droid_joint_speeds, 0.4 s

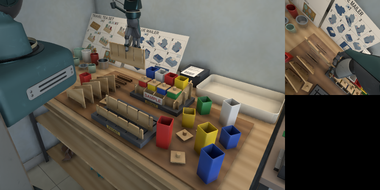R joints 1 52 81 46 17, 608 14 213, -57 18 -80, 77 -24 -59, 0, tips 19 56 118, 23 68 102, 3 69 107. Torso joints 748. Base. Camera -184 -377 498, 80 32 -51, 37 -93 0

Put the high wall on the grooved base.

[0.31, -0.41, 0.90, -0.51, -0.35, 1.00, 0.000, 0.000, 0.000, 0.000, 0.000, 0.000, 0.000, 0.000, 0.000, 0.000, 0.000, 0.000, 0.000]
